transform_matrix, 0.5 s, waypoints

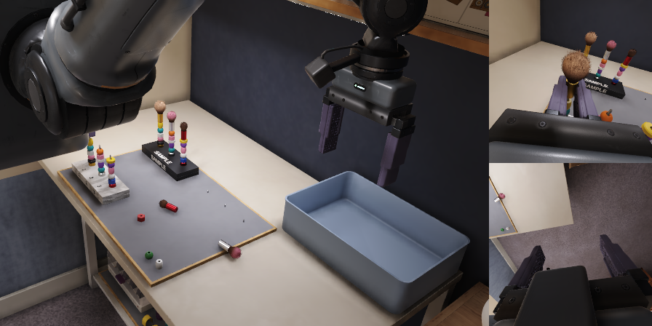R 344 -409 485, 0 0 -100, 0 -100 0, 94. L 320 493 151, 96 23 -17, 23 -97 0, 16. Base. Camera -151 -746 792, 57 66 -49, 78 -62 7
right matrix: 1.000 0.000 0.001 0.344 0.000 -1.000 0.000 -0.409 0.001 0.000 -1.000 0.485; gripper: 0.094
left matrix: 0.163 0.232 0.959 0.320 0.040 -0.973 0.229 0.493 0.986 0.001 -0.168 0.151; gripper: 0.016
base: 0.000 0.000 0.000

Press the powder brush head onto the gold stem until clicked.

right matrix: 1.000 0.000 0.000 0.344 0.000 -1.000 0.000 -0.409 0.000 0.000 -1.000 0.485
left matrix: 0.163 0.232 0.959 0.318 0.039 -0.973 0.229 0.491 0.986 0.000 -0.168 0.136; gripper: 0.000
